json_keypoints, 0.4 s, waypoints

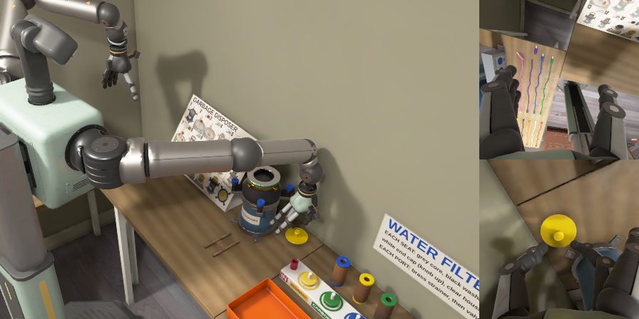R 622 -520 75, 0 2 -100, -90 45 1, 36, tips 0 -28 145, 23 102 129, 0 26 146, -23 101 131. L 476 236 349, 0 0 -100, 0 -100 0, 126, tips 0 76 145, 23 -74 147, 0 -74 147, -23 -74 147. Base. Camera -437 -1033 1201, 64 48 -60, 64 -76 7
{"right": {"points": [622.2, -522.1, 194.5, 647.4, -532.7, 74.4, 597.4, -507.9, 74.7], "thumb": [0.0, -27.7, 145.0], "index": [23.0, 102.3, 129.3], "middle": [0.0, 25.8, 146.4], "ring": [-23.0, 101.0, 130.7]}, "left": {"points": [476.7, 236.0, 468.7, 476.3, 162.5, 348.9, 476.3, 308.6, 348.4], "thumb": [0.0, 75.7, 144.9], "index": [23.0, -74.0, 146.6], "middle": [0.0, -74.0, 146.6], "ring": [-23.0, -74.0, 146.6]}, "base": [0.0, 0.0, 0.000]}

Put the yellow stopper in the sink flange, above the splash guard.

{"right": {"points": [622.5, -521.5, 152.6, 648.1, -532.1, 32.6, 598.9, -507.0, 32.6], "thumb": [0.0, -27.8, 145.2], "index": [23.0, 102.2, 129.4], "middle": [0.0, 26.3, 146.4], "ring": [-23.0, 103.2, 128.5]}, "left": {"points": [477.2, 236.3, 468.4, 476.6, 162.7, 348.7, 476.7, 308.8, 348.1]}}
